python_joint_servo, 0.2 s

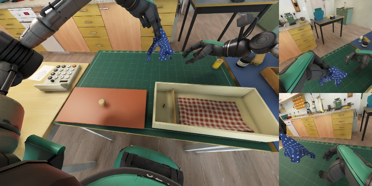R joints 88 52 -78 91 110 -37 27, 620 -72 127, -19 72 -66, 97 25 0, 36, tips 15 21 125, 24 72 126, 7 73 125, -10 40 66, -22 39 60. L joints 98 48 -66 103 76 -67 61, 602 77 239, -3 -47 -88, -100 6 1, 0, tips 15 -45 125, 27 -49 125, 5 -48 126, -10 -43 56, -22 -42 51. Torso joints 164. Base. Camera 187 23 422, 52 21 -83, 27 -96 -7
right.servo_j([1.535, 0.901, -1.365, 1.595, 1.912, -0.646, 0.468])
right.gripper.move(0.036)
right.move_thumb(0.015, 0.021, 0.125)
right.move_index(0.024, 0.072, 0.126)
right.move_middle(0.007, 0.073, 0.125)
right.move_ring(-0.010, 0.040, 0.066)
right.move_little(-0.022, 0.039, 0.060)
left.servo_j([1.702, 0.842, -1.145, 1.800, 1.335, -1.172, 1.060])
left.gripper.move(0.000)
left.move_thumb(0.015, -0.045, 0.125)
left.move_index(0.027, -0.049, 0.125)
left.move_middle(0.005, -0.048, 0.126)
left.move_ring(-0.010, -0.043, 0.056)
left.move_little(-0.022, -0.042, 0.051)
torso.move(0.164)
base.move(0.000, 0.000, 0.000)

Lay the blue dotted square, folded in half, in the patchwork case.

right.move_index(0.023, 0.072, 0.126)
right.move_little(-0.021, 0.039, 0.059)
left.servo_j([1.702, 0.842, -1.145, 1.800, 1.335, -1.172, 1.059])
left.move_thumb(0.017, -0.069, 0.115)
left.move_index(0.021, -0.038, 0.121)
left.move_middle(0.005, -0.037, 0.120)
left.move_little(-0.021, -0.041, 0.051)
